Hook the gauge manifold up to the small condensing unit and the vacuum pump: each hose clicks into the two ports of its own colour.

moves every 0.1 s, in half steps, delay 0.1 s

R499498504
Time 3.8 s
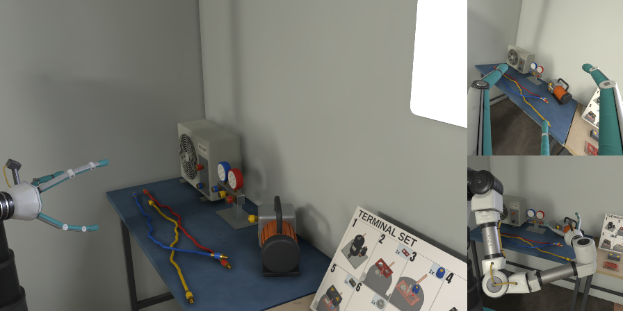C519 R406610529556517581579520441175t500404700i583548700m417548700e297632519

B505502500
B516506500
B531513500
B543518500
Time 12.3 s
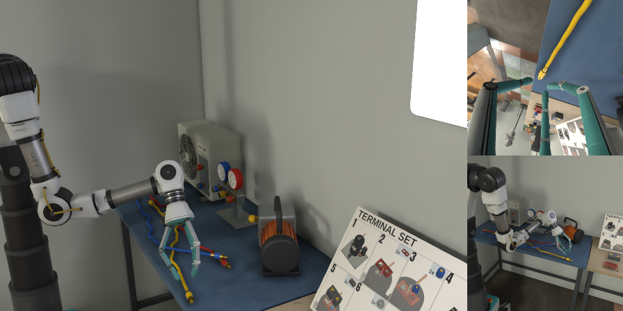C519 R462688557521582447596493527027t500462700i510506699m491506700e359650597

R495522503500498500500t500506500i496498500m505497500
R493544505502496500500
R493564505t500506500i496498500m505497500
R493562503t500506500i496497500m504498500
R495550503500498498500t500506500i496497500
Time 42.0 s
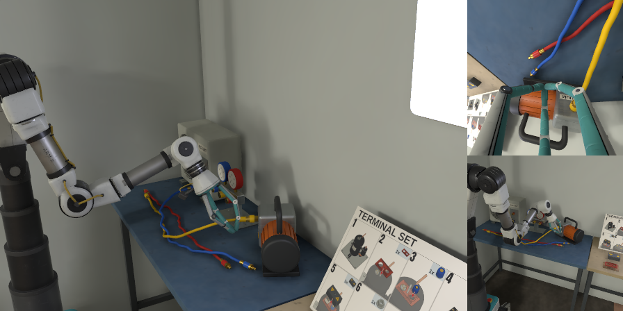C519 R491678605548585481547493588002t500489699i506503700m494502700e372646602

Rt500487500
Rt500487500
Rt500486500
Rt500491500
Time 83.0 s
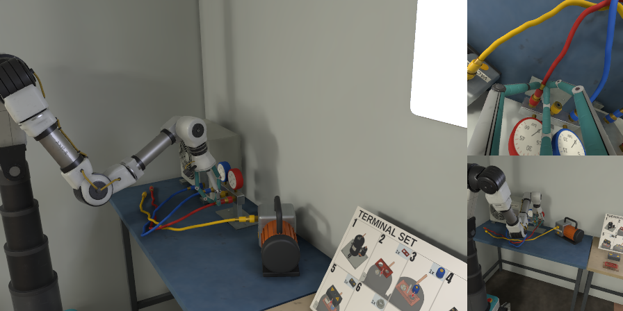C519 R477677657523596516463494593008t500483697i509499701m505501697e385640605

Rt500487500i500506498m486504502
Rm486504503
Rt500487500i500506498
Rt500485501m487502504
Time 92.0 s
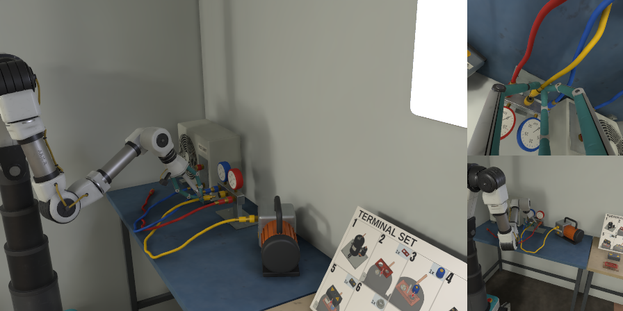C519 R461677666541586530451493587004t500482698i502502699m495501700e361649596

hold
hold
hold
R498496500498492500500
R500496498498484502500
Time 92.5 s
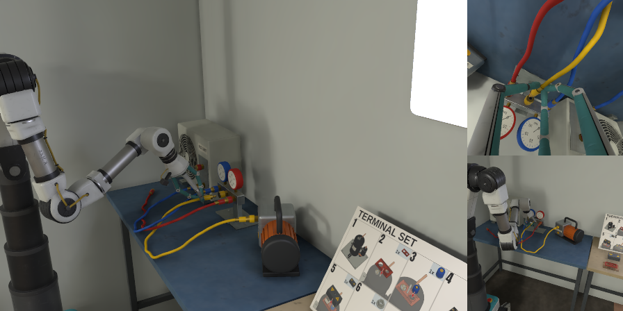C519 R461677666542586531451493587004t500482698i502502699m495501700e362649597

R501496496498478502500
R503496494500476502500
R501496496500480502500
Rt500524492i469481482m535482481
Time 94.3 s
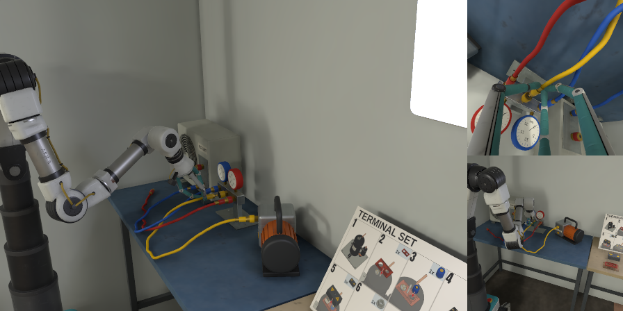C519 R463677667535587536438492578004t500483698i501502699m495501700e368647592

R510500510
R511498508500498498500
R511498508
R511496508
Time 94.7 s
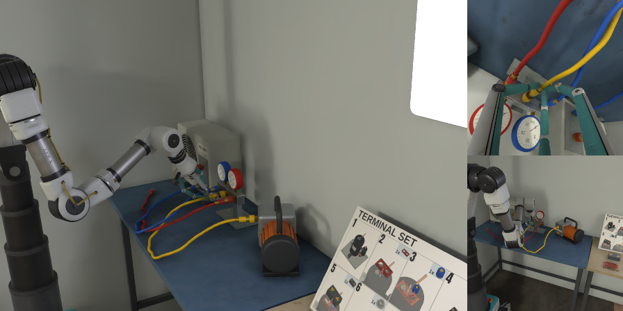C519 R465677668535586536438493578003t500483697i501502699m495501700e369647594

R513496509500498498500
R516494511
R518494512
R516494511
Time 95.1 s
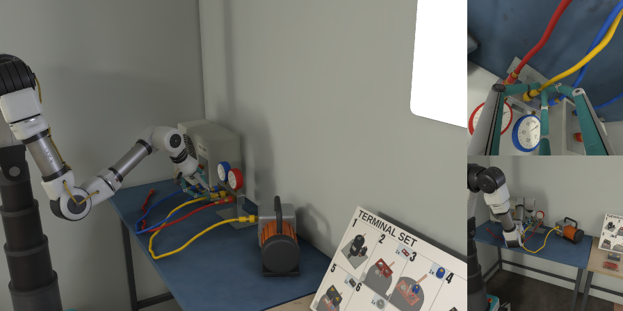C519 R467677669535586536437493578004t500483697i501503699m495501700e371647595

R518492512
R522494514
R523494517
R525492519
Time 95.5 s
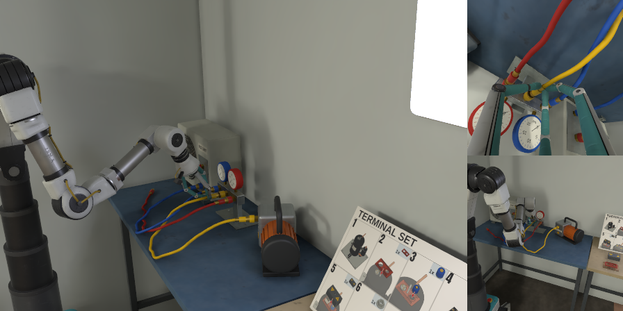C519 R467677669534587536438493578003t500485696i503504699m497503700e372646596

R528490522i459474473
R502500502500500500500
hold
hold
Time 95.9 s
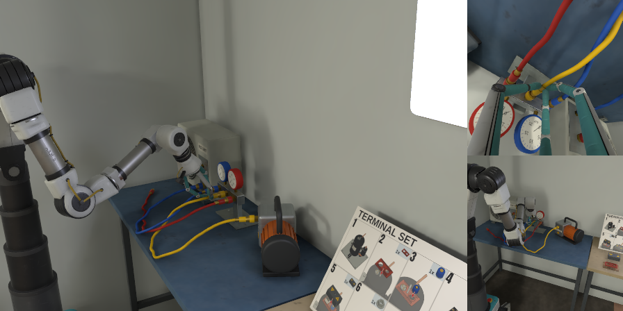C519 R469677669534587535438493578003t500484696i504503700m497502700e374646596

hold
hold
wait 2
R492500500
R490500500
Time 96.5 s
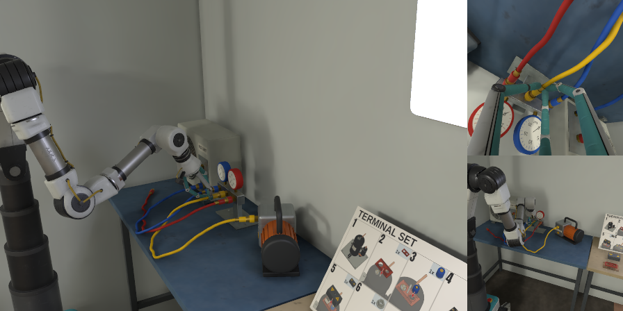C519 R468677669534587536438493578003t500484696i503503700m497502700e373646596

hold
hold
hold
Rt500487501i507503500m494504500
Rt500488500
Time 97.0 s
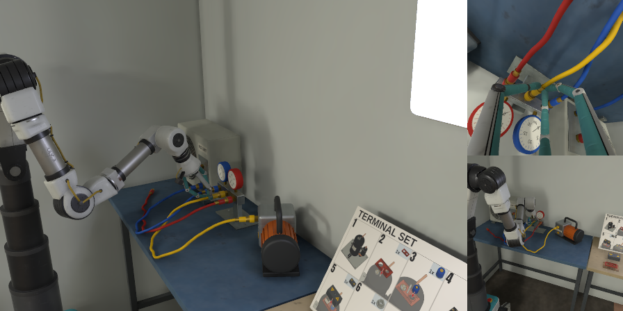C519 R468677669534587536438493578003t500483696i502503700m496501700e372646595

Rt500488500
Rt500486500
Rt500490502
Rt500494502
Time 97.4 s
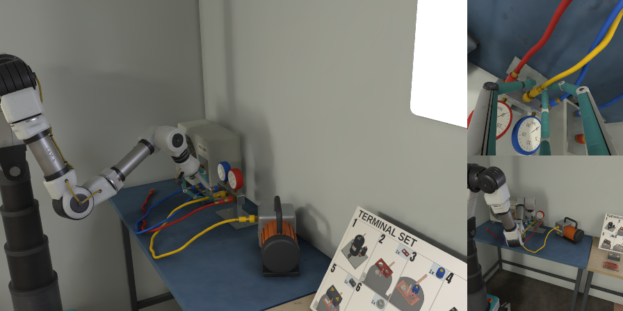C519 R467678669534587536438493578022t500469697i509506700m491505700e372646595

R498496500t500499502
Rt500500501
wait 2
R496484501
R494472501
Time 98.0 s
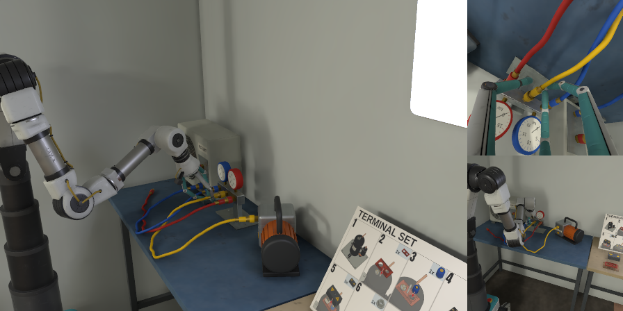C519 R467678669534587535438493578027t500462699i509506700m490505700e372646595

R490454500500498500500
R482446499500496500500
R463444503500490498500e500500498
R440452513500484498500e485506495
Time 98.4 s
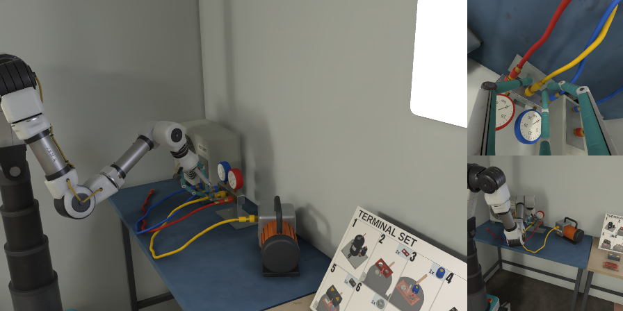C519 R466672669534587536437493577027t500462699i509506700m490505700e373646595

R413466540502476498500e471510501
R395480571503470496500e466510506
R385494602503464496500e466510518
R383502620505462497500e470508527
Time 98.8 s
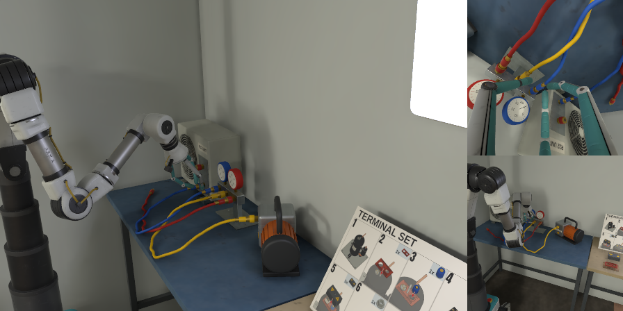C519 R455666674531586540429493570027t500462699i509506700m490505700e370647595

R385508631505460497500e477506534
R389514635507458497500e480504539
R391518636507458497500e484502542
R392524636507458497500e485500544
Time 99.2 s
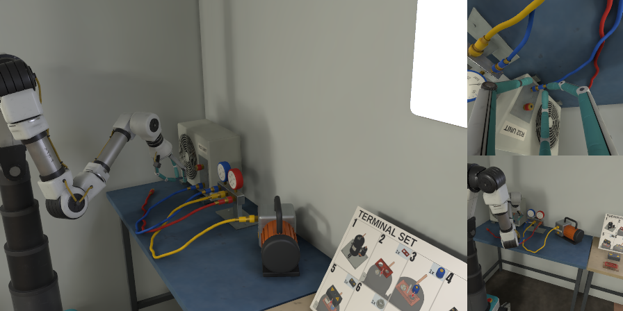C519 R436667695523585548415493553027t500462699i509506700m490505700e365648601

R393530634507458497500e487498546
R395538633507458497500e489498547
R398552629506460499500e491496545
R401564624506460499500e494494544
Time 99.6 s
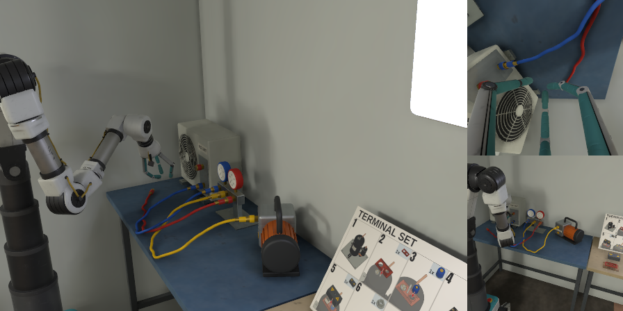C519 R418672717512583555405493531027t500462699i509506700m490505700e363648609

R417572606506466499500e493494537
R433570585506474499500
R452562558504484499500
R466548540
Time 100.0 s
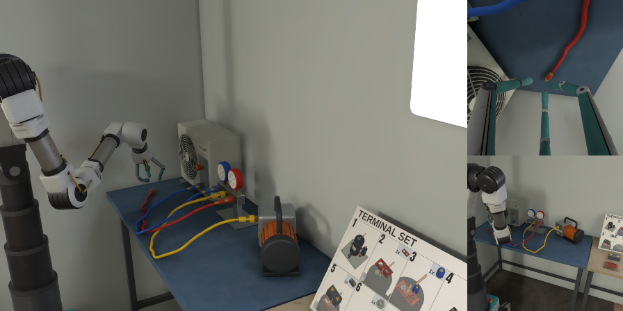C519 R404683736501581558401493511027t500462699i509506700m490505700e362647616

R477534524
R485522515
R490512508
hold
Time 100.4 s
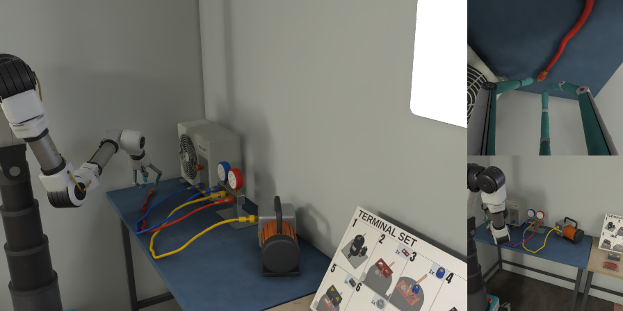C519 R399690741499581559401493508027t500462699i509506700m490505700e360647618

hold
hold
R498520500500502500500t500502500i498498500m503498500
R496538499500504500500t500505500i496497500m505497500
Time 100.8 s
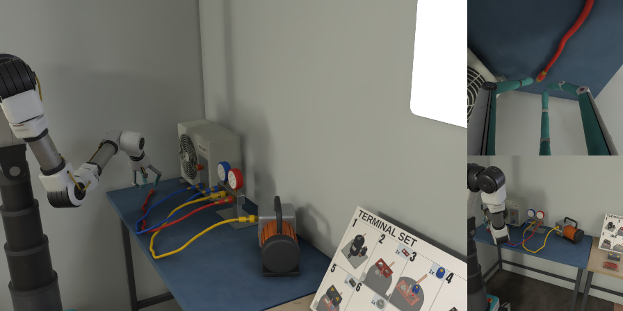C519 R399691742499580559401493508027t500462699i509506700m490505700e360647618

R496552499i496497500m505497500
R496550501500504500500t500505500i495497500m505497500
R496540501t500504500i496498500
R498530502t500505500
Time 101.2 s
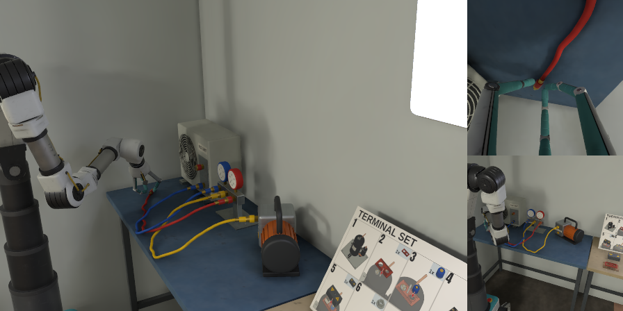C519 R399698742500581559401493510016t500468699i506502700m495502700e359648617

R500518500t500504500e493500505
R502512500t500504500e495500505
Rt500504500e497500504
R502502500t500504500
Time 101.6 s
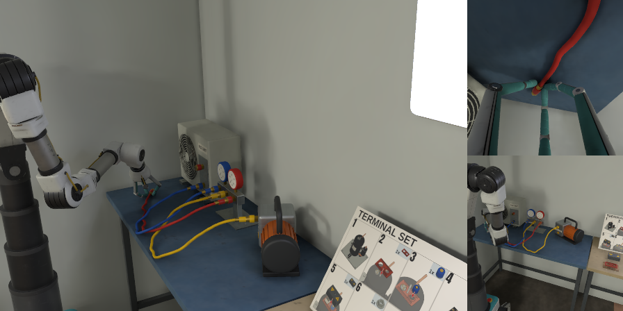C519 R399702742500580559401493510012t500474699i505502700m495501701e358648617

Rt500504500
Rt500504500
Rt500504500
Rt500501500i497498499m505498498
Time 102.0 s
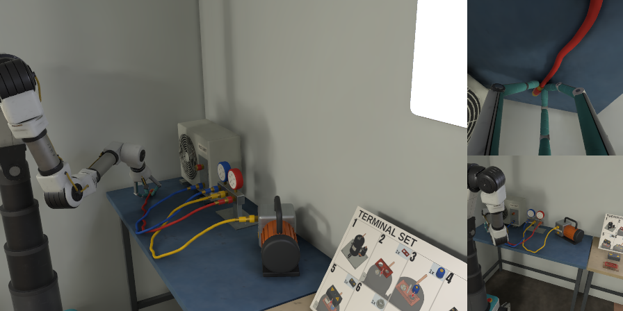C519 R399702742501580559401493510009t500478699i504503700m494502701e358648617

Rt500512496i482489491m520489490
Rt500524491i468481481m535481480
Rt500528488i464479477m539479476
Rt500522492i469483483m533483482
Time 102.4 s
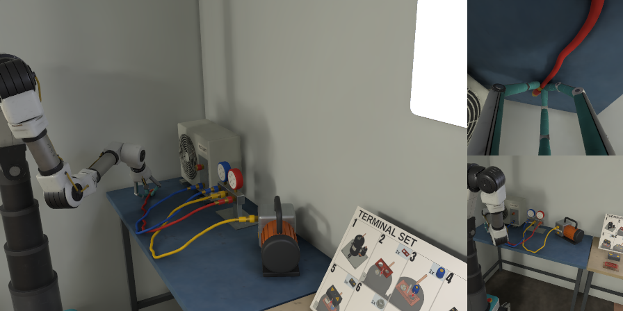C519 R399702742501580559401493510005t500481698i503501699m496500700e358648617

R498490500
R498478500
R499456496498508500500
R503430493498518500500
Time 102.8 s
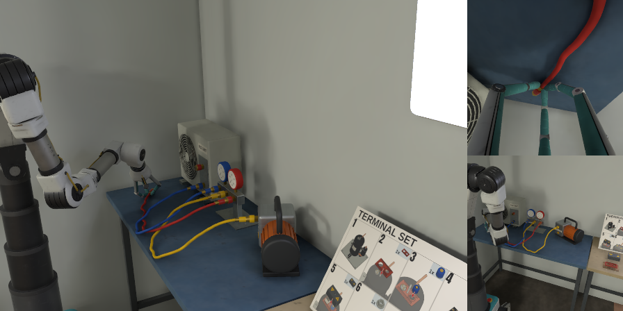C519 R399701742501581559401493511004t500481698i503501699m496500700e358648617

R510404480496534501500
R522380461496550501500t500525491i466481480m536481479e450504517
R534370439494564501500t500528489i462479476m540479475e441502523
R545370423494570501500t500531487i459477473m543477472e442500528
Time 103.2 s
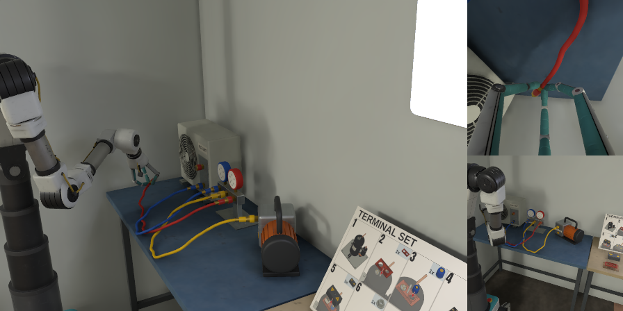C519 R402686738511582557405493530004t500481698i503501699m496500700e354648618

R556386409493572503500
R570408399493572503500
R580438401493570505500
R592468412495566503500
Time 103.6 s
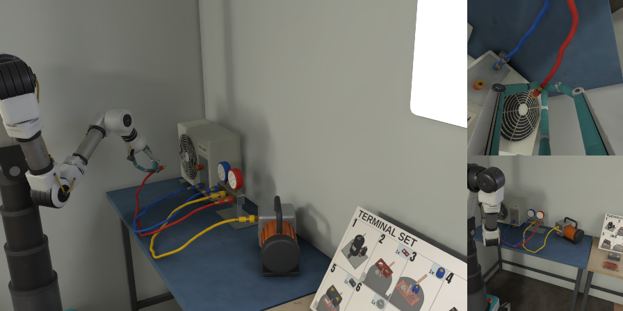C519 R414668722530584546424493564004t500482698i503501699m496501700e346648622

R591488438495556503500
R584502467495542503500
R569504493498528502500e547488519
R555502511498516500500e557490511
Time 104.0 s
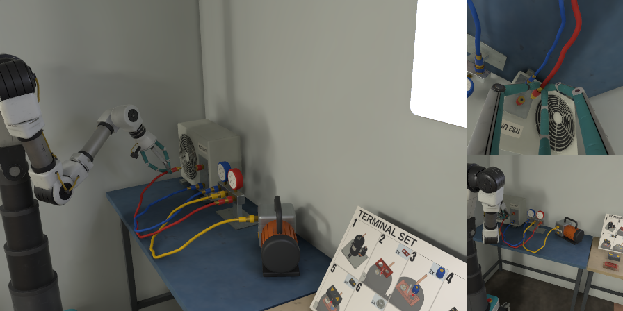C519 R429666712540585533446493584004t500482698i503501699m496501700e347647626

R542500514
R530500514
R519498510
R509498508
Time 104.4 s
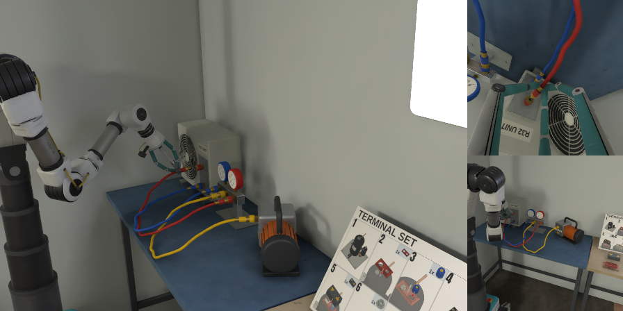C519 R437667714542585530451493587004t500482698i503501699m496501700e356645628

hold
hold
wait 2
R500498502500500502500
R504498503497500506500
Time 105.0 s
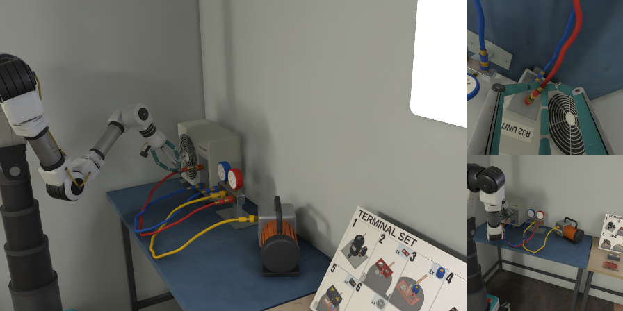C519 R437667714542585531451493587004t500482698i503501699m496501700e356645628

R507498505497498507500
R511496506497498507500
R511496506497498506500
R511496506
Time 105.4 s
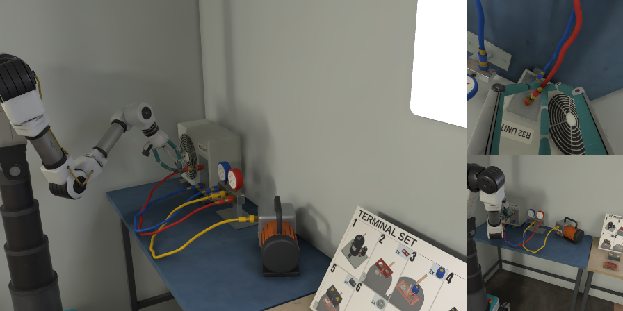C519 R438667715539587530450493587004t500482698i503501699m496501700e358644630

R511498506
R511500508
R511500508498500502500
R511496508497498504500
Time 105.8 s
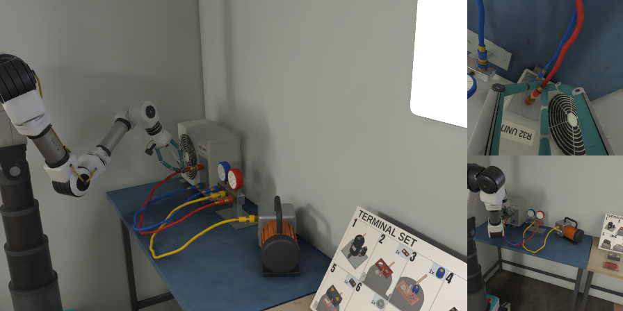C519 R440667716538588529450493586004t500482698i503501699m496501700e361643632

R511492508497498507500
R511492508497498507500
R513490509497498506500
R515492509
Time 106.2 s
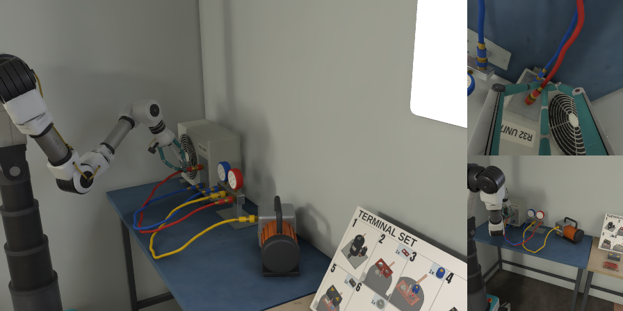C519 R442667716535590528450493586004t500482698i503501699m496501700e364641634

R516492511
R516494511
R516492513
R520494514
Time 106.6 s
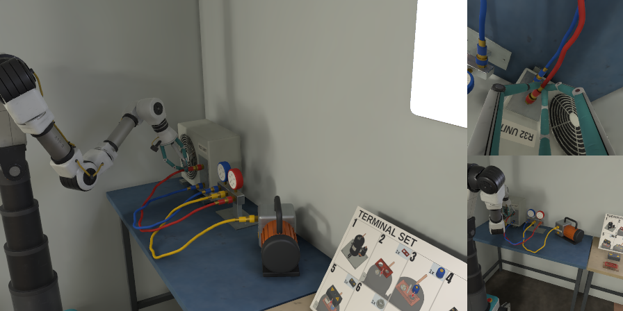C519 R443667717533591527449493586004t500482697i503501699m497501700e366640636

R521494516
R523494517
R521492518
R523490521t500529489i453478471
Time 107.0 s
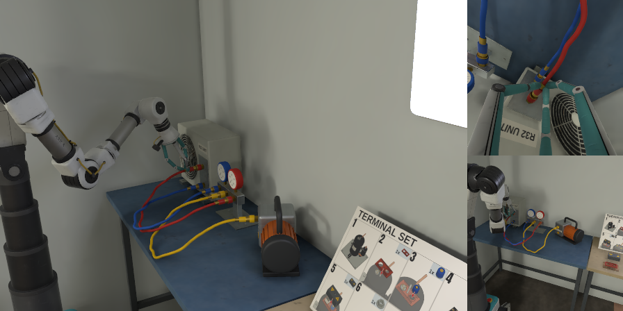C519 R445667718532591526450493586006t500483697i508500701m502501698e367639637

R519494520
hold
R515492517
R502500502500500500500
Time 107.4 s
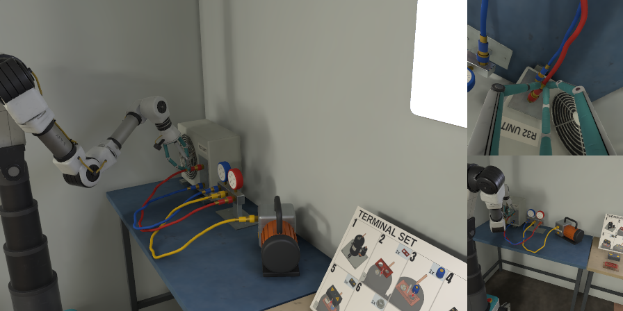C519 R446666718532591526451493587006t500483696i509501701m503501698e369638638

Rm536477475
hold
R501500504i453477470
hold
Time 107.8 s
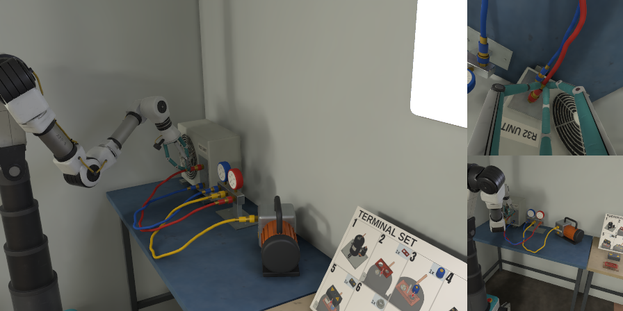C519 R446666718532591525452493587006t500483696i508501701m503501698e368638638

hold
Rt500487500i501505498m488504501
hold
Rt500487500
Rt500485501m489503503
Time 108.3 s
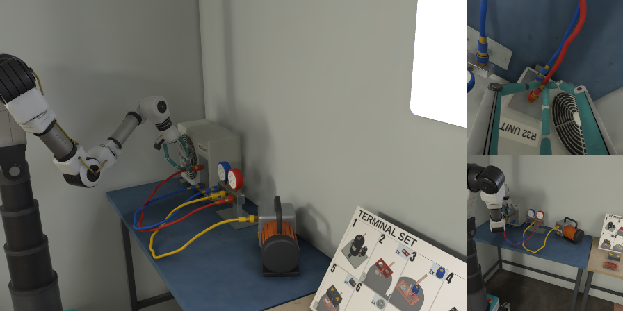C519 R446666719532591525451493587012t500476696i509503700m498503697e368638638

Rt500493501m495501502
Rt500497501m499500500
Rt500501501
Rt500499502m502500499
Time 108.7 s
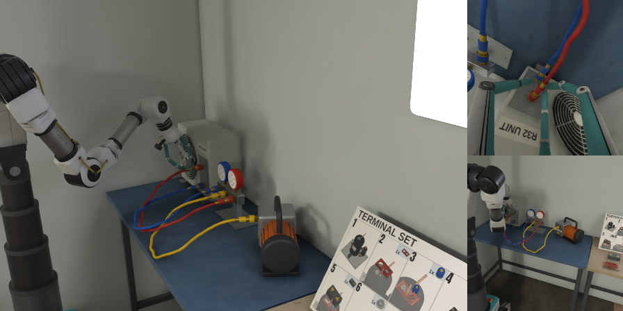C519 R446667719532591526451493587026t500464697i509506699m489506700e369638638

hold
Rm501500500
Rt500499500
Rt500499500
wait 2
Re519500487
Re548500464
Re576496443
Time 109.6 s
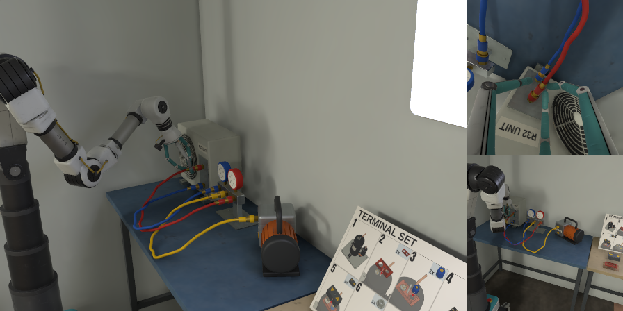C519 R446667719532591526451493587027t500462699i509506699m490505699e369638638

Re592490432
R498498500e599480431
Re601472432
Re602462436
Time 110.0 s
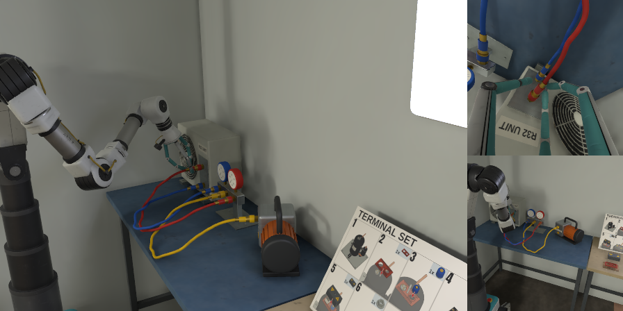C519 R446666719533591525451494587027t500462699i509506699m490505699e386636625

Re601454440
Re598446443
Re597438449
Re594430455
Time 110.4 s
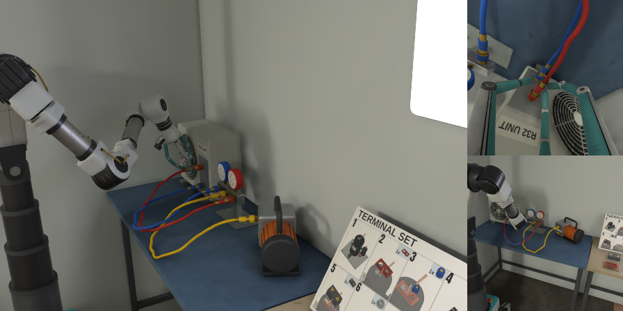C519 R446666719533591525451494587027t500462699i509506699m490505699e398630618

Re589422460
Re586416468
R496498499e581412473
Re575406480
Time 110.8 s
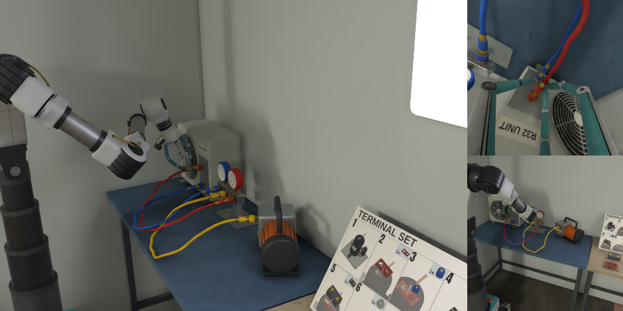C519 R446666719533591525451493587027t500462699i509506699m490505699e412618612

Re570402485
R498498500e563398492
Re558396497
Rt500511500i514508500m487508500e550396504
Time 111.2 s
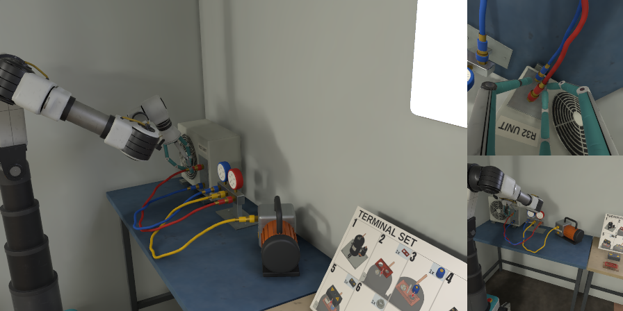C519 R446667719533591525451493587027t500462699i509506699m490505699e424603609

R498488498t500506500i519510500m482511500e538414503
R496476499t500498500i521512500m479512500
R489456496t500487500i518510500m482510500
R479436492
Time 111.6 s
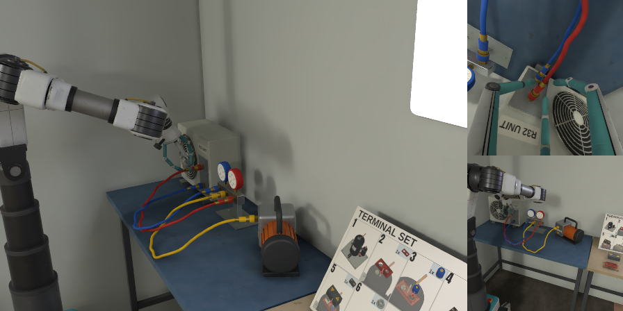C519 R446665719533591526451493587049t500468699i526515699m474515699e431589610

R461414480
R441398468
R417396454
R404402447e514462470
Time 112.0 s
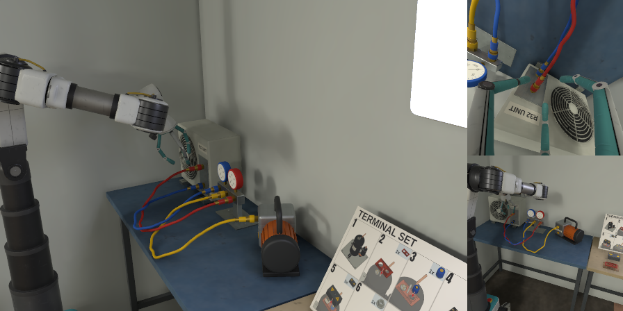C519 R441654716532591526451493587073t500457699i537522699m463521699e433584607

R405422445
R414440451e510466481
R432460463e509470487
R448472472
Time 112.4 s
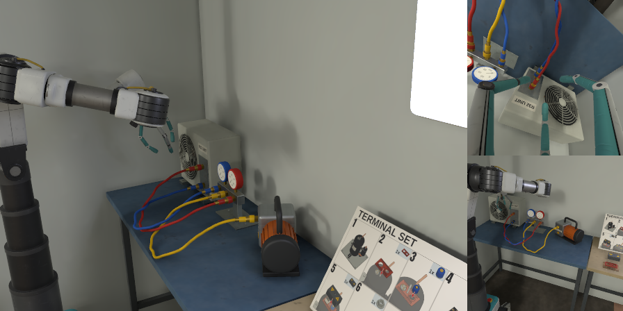C519 R427640708532591526451493587073t500457699i538522699m463521699e435579603

R468484484
R481492492
hold
hold
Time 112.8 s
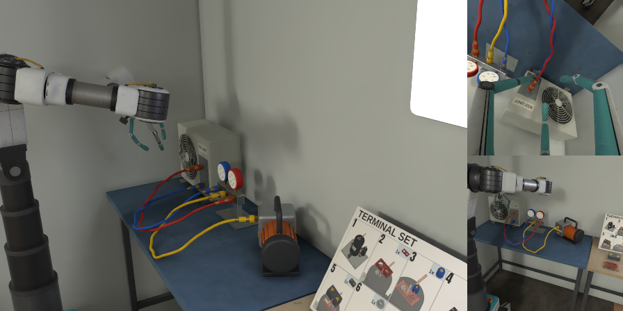C519 R420637704532591526451493587073t500457699i538522699m463521699e435576603

hold
hold
hold
hold
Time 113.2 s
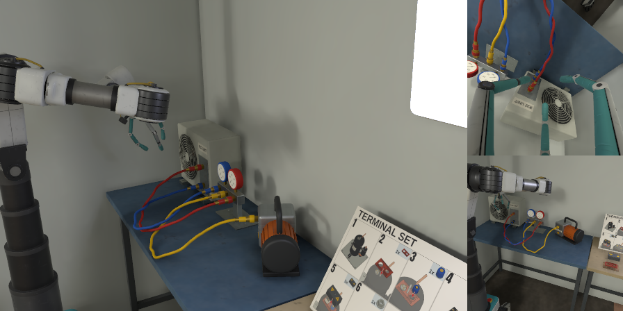C519 R420637704532591526451493587073t500457699i538522699m463521699e435576603

hold
hold
hold
hold
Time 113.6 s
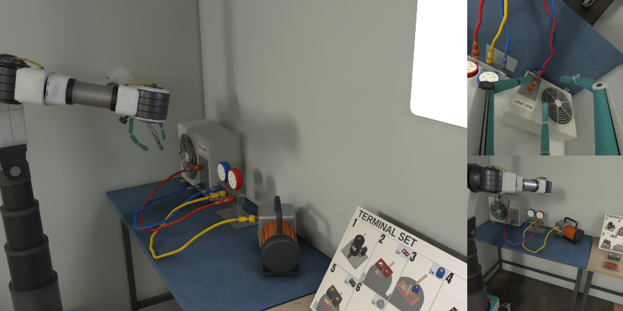C519 R420637704532591526451493587073t500457699i538522699m463521699e435576603

done
